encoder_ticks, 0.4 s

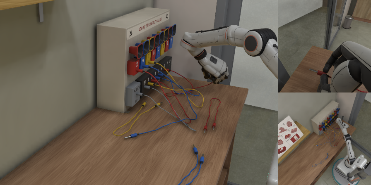R joints 33 53 55 -74 108 126, 549 -531 57, 9 -46 -88, -100 -8 -6, 0, tips 24 51 154, 26 79 156, 9 64 89, -14 61 79, -31 60 72. Torso joints 425. Base. Camera 173 1243 684, 39 -84 -37, -90 -43 4
2419,2650,2677,1207,3273,3479,0,24,51,154,26,79,156,9,64,89,-14,61,79,-31,60,72,425,0,0,2048

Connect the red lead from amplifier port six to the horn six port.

2380,2509,2851,1251,3104,3472,1,26,63,149,28,68,150,9,64,90,-15,60,80,-31,60,72,425,0,0,2048
